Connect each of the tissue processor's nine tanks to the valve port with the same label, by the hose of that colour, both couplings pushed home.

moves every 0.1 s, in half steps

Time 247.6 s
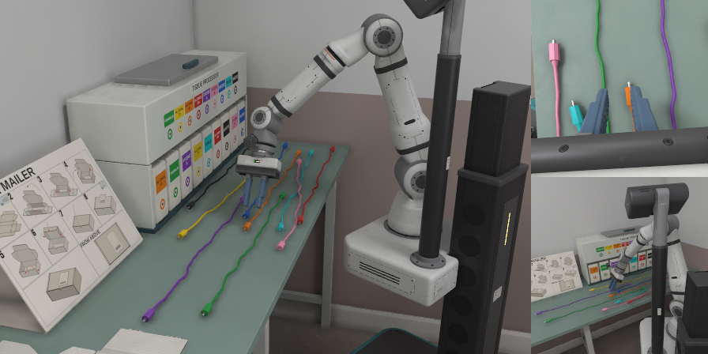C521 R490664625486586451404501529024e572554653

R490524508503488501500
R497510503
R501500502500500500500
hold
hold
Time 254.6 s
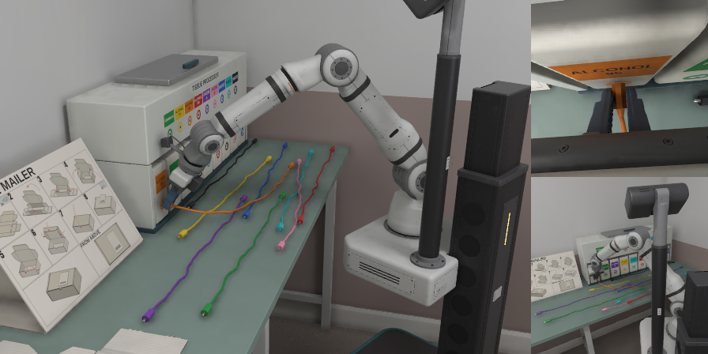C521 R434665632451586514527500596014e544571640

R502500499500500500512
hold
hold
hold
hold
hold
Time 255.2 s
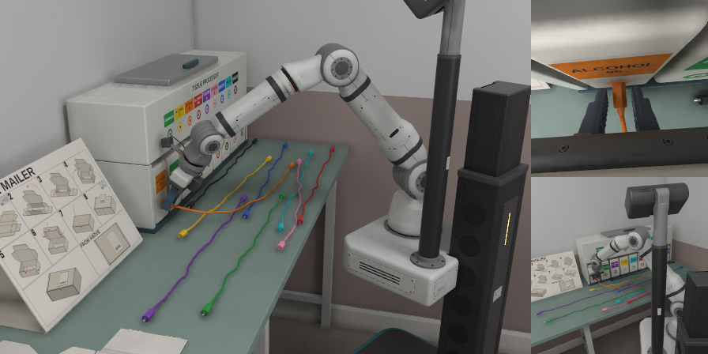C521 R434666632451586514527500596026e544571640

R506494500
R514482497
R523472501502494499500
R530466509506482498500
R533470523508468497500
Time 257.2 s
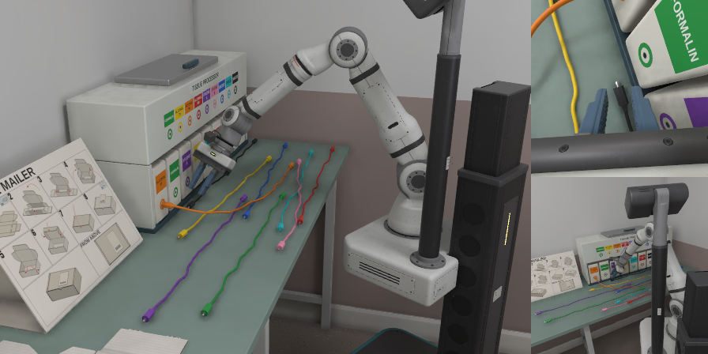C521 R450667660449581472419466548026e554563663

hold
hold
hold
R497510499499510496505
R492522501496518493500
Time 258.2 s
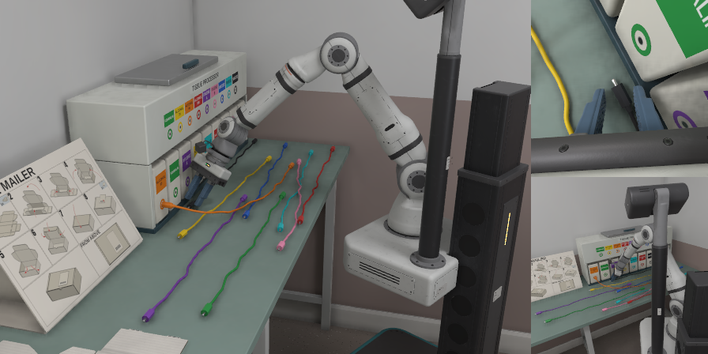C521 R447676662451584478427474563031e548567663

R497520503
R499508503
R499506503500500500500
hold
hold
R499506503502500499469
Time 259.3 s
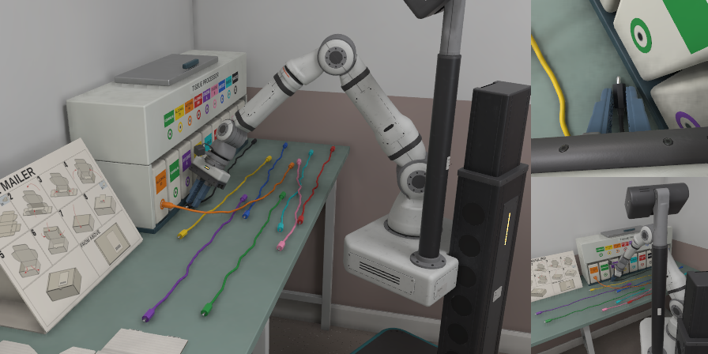C521 R447677662451584478427474563014e547568663

hold
hold
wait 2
R509490495
R520474491499504498500
R535450492497510499500
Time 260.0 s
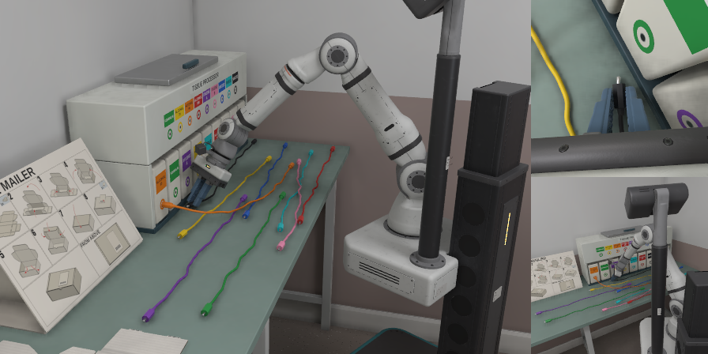C521 R448675661451584478428474564014e549566662

R549434501497516497500
R557424525496524495500
R562420547496528495500
R563426568496530495500
R558432580496530495500
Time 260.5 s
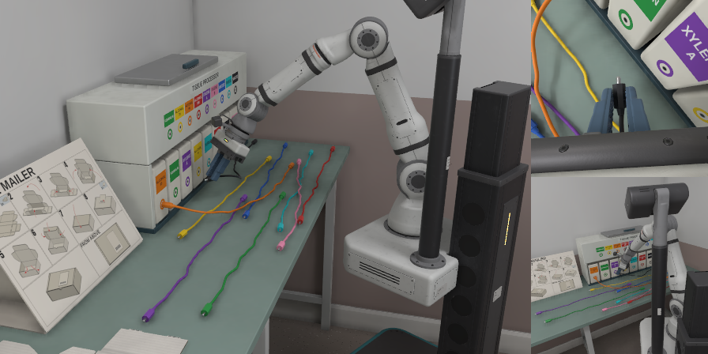C521 R462656669449585485442479579014e569556661

R555436587494528496500
R554440592494530496500
R553444594494530496500
R551450597494530496500
R548460604494530496500
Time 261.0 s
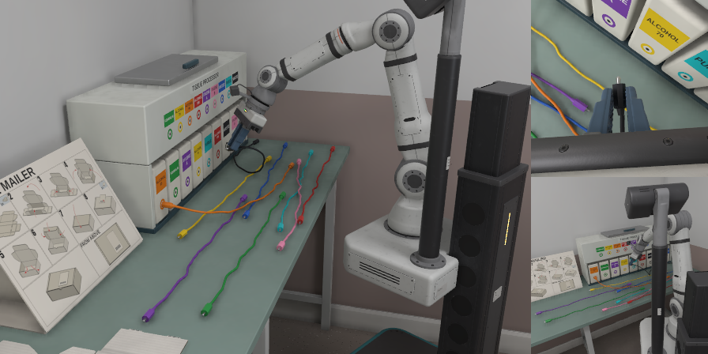C521 R476641692449586494464485592014e584551662

R543472610495530497500
R536492614495530497500
R530508614495530497500
R524528614493530498500
R517542613493530498500
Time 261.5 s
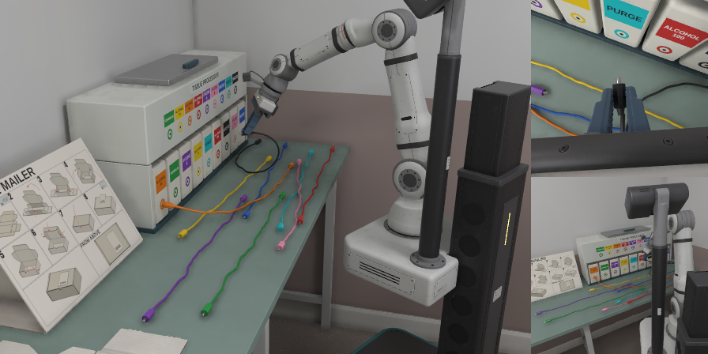C521 R485640721450587502489492599014e584552669

R509552609494530500500
R501558605496528499500
R494562601496530499500
R484564598494530500500
R470560582494526502500
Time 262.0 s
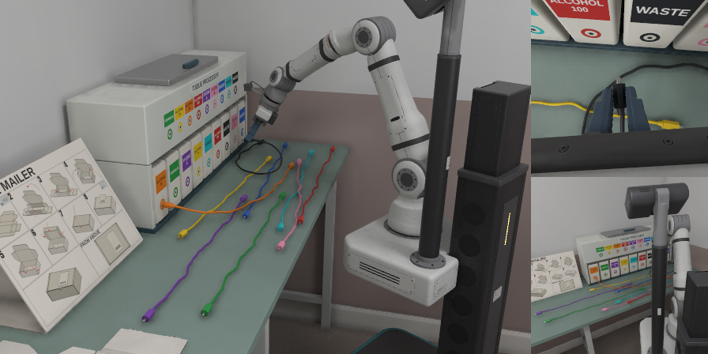C521 R485655748453588509515498599014e572559685

R460552562496522501500
R458536537498516501500
R464522518
R479510507
hold
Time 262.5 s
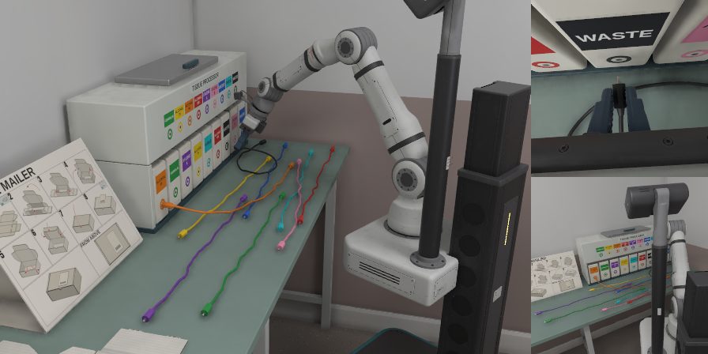C521 R476664757453588513526500596014e563567693

R499498498500502500500
hold
R500500500
hold
R500500500
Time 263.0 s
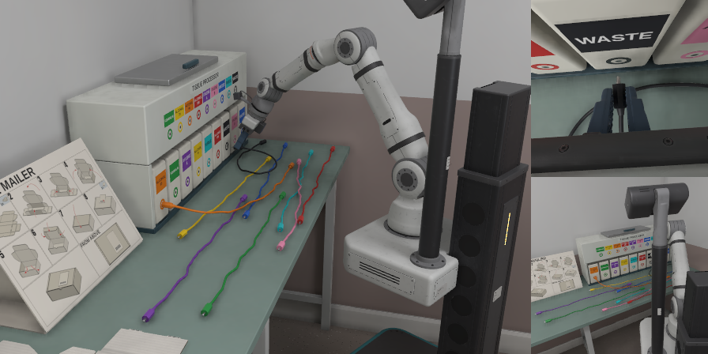C521 R476664757454588513527500596014e563567693

hold
R498498501
R493498504
R485498507
R485498505
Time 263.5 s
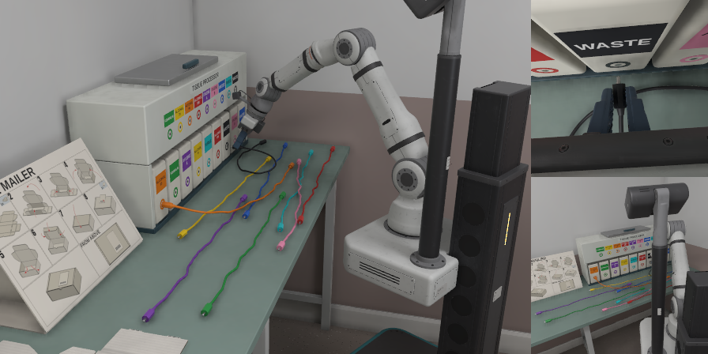C521 R475664758454588513527500596014e562568694

R485496505
R485498505
R483500506
R481500506501500502500
R480500504
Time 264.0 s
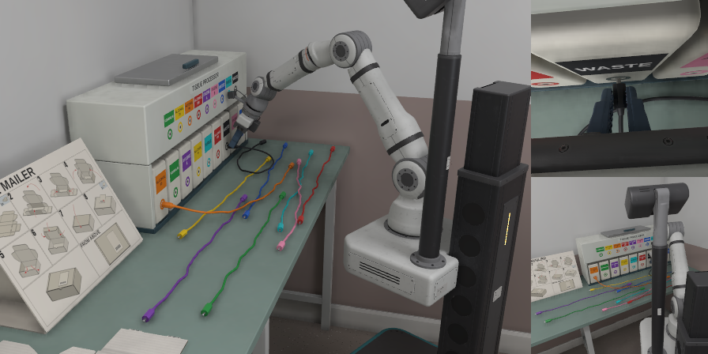C521 R471664759454588513527500596014e560570695

R477500506
R473500507
R473502507
hold
hold
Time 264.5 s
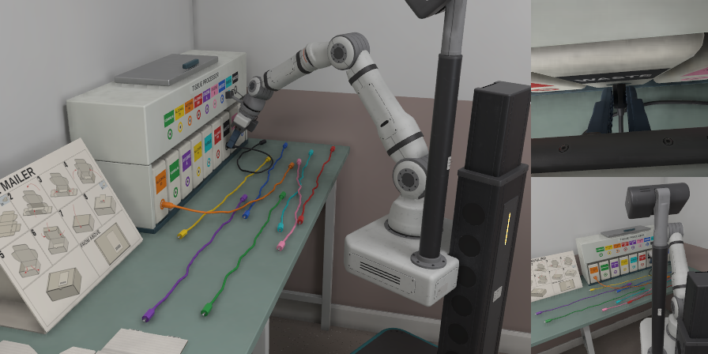C521 R470664760455588513527500596014e558571696

hold
R479500505
R477500506
hold
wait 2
R486498503
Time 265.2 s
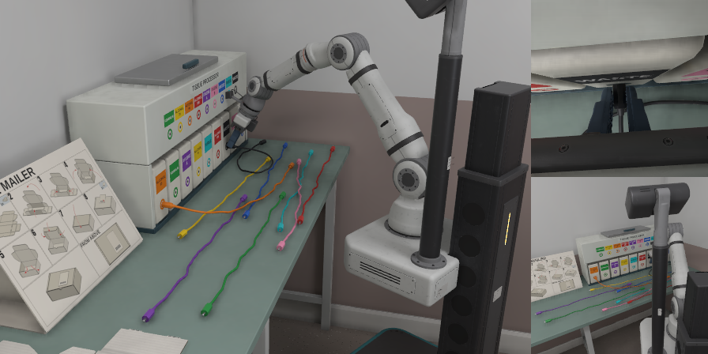C521 R470664760455589513527500596014e558571696

R496498501
R500498500
R502498499
hold
hold
R504498499500500500510
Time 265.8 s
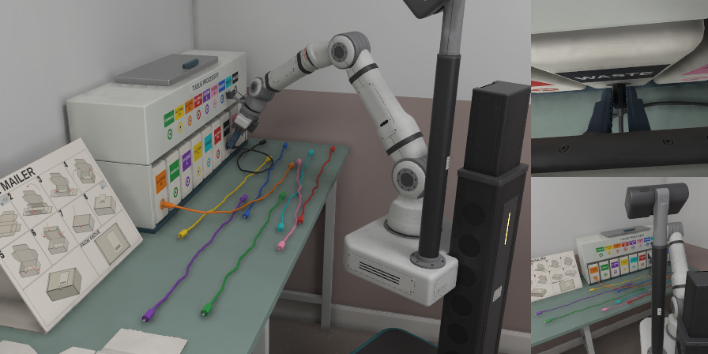C521 R470664760453587514527500596014e559570695

hold
hold
R500498500
R504494499
R511484496
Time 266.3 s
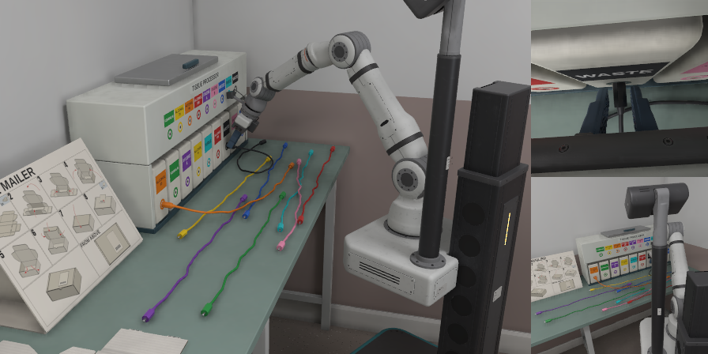C521 R470664759453587514527500596024e559570695

R521470487500504500500
R527458472500512500500
R530456450500524500500
R528458427500538500500
R523464412500548500500
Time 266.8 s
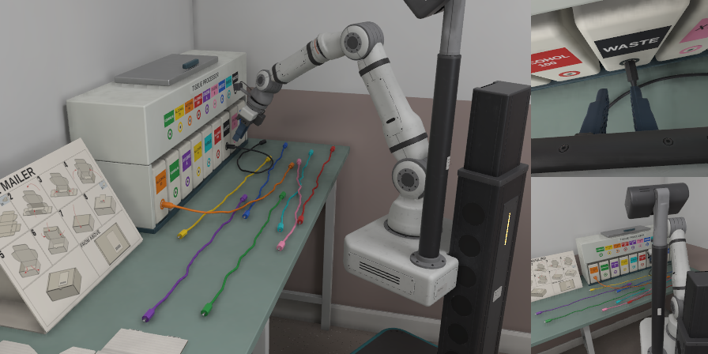C521 R477654750456587521542500591024e567561684

R517470406500550500500
R512476405498552501500
R512482403498552501500
R513486401500554500500
R512492399500554500500
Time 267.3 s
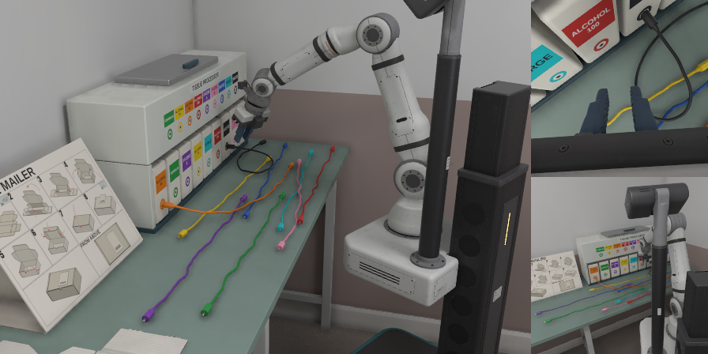C521 R480648725469587538577500564024e574554667

R512502397501554502500
R512512397499554503500
R512520399498554501500
R511528399498554501500
R511534399500554500500
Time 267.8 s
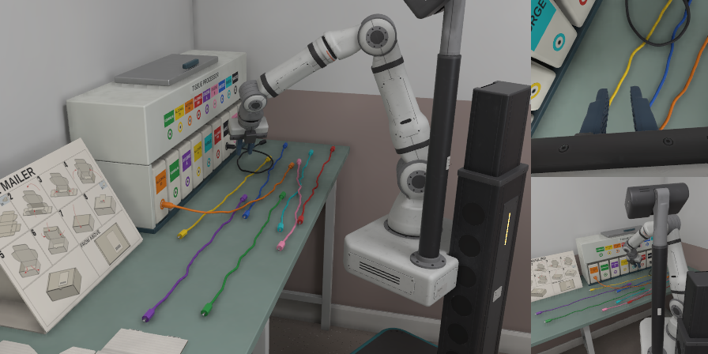C521 R483651698489587549598500521024e571555658

R511536399500554500500
R509542408498552501500
R503548421498548501500
R500550443500538500500
R496546468500524500500
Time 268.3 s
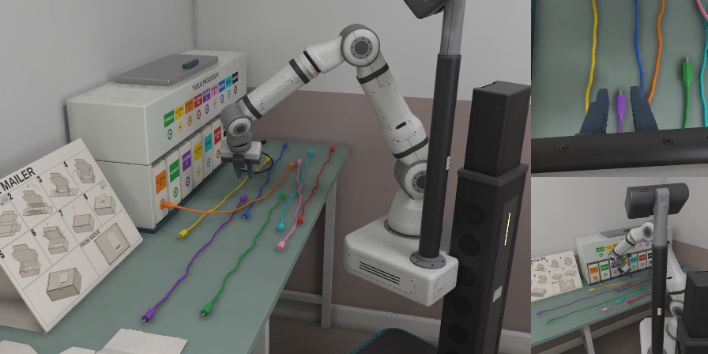C521 R485662677510586550598500479024e557561651

R494534489498514501500
R496518499
R498504501
hold
hold
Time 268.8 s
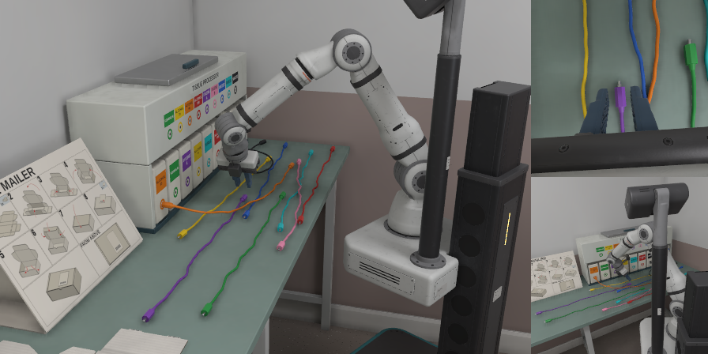C521 R484667675513587548596500473024e553563651

R500500500
R500502500
R500518500
R500538500
R498546501
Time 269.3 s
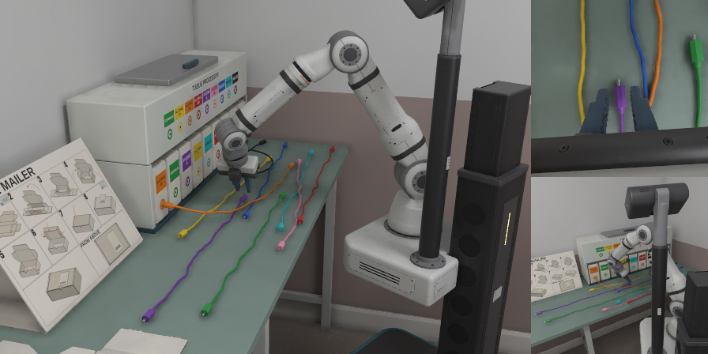C521 R484672675513587548596500473024e552564650

R497544499
R499534498
R500524500
R500512500
hold
hold
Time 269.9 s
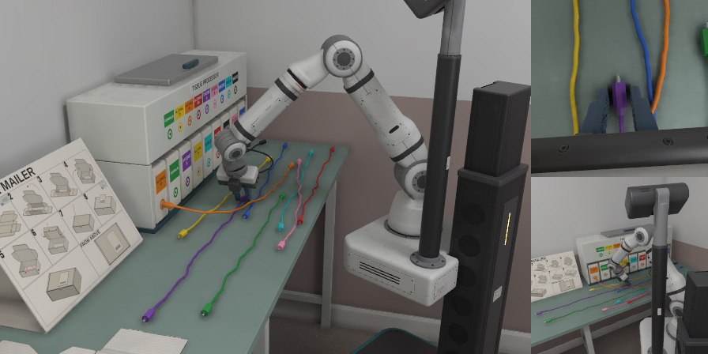C521 R484678675513587548596500473024e548567650

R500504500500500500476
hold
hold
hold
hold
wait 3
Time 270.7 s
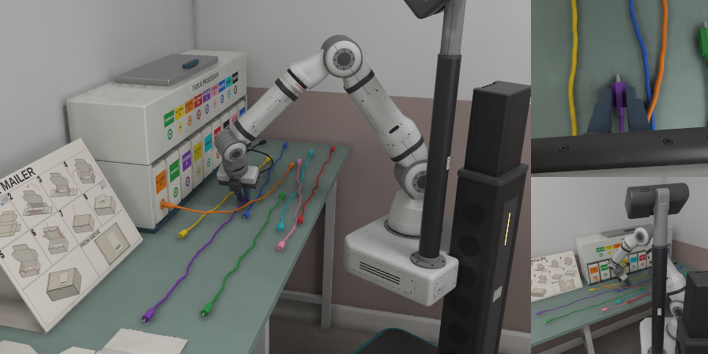C521 R484678675514586548596500473014e548567650

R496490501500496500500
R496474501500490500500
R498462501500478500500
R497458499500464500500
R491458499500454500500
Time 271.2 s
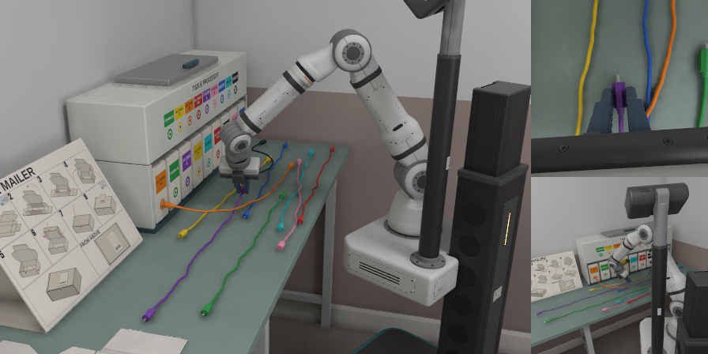C521 R483672675506587550599500487014e553563650

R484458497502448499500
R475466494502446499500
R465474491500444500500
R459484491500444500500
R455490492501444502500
